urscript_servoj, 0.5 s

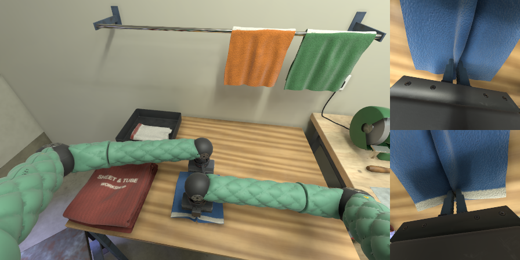R joints 44 33 -82 126 48 -96 94, 463 -8 799, 1 0 -100, -11 -99 -1, 8. L joints 61 27 -90 106 61 -85 -106, 628 -27 800, 0 0 -100, 12 99 0, 9. Torso joints 765. Base. Head 0 41. Camera 146 0 1532, 75 0 -66, 0 -100 0
servoj([0.7673, 0.5741, -1.4294, 2.1916, 0.8297, -1.6829, 1.6365]) # right
rq_move(237) # right
servoj([1.0685, 0.4752, -1.5706, 1.8579, 1.0667, -1.4785, -1.8556]) # left
rq_move(235) # left
set_torso([0.765])
set_base([0.000, 0.000, 0.0000])
set_head([0.0021, 0.7160])

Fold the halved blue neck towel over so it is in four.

servoj([0.7743, 0.5691, -1.4199, 2.2020, 0.8513, -1.7081, 1.6446]) # right
rq_move(239) # right
servoj([1.0767, 0.4771, -1.5631, 1.8679, 1.0769, -1.4903, -1.8439]) # left
rq_move(245) # left
set_head([0.0049, 0.7174])
